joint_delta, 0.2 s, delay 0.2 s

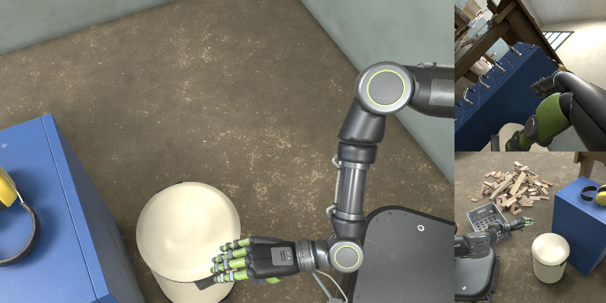R joints 90 -2 50 99 -3 74 -53, 466 201 478, 58 25 -77, 70 32 63, 83, tips 16 -2 113, 25 99 110, 7 102 115, -11 101 110, -30 97 91. Torso joints 395. Camera 408 420 1341, 18 -48 -86, -94 -34 0

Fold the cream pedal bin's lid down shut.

done
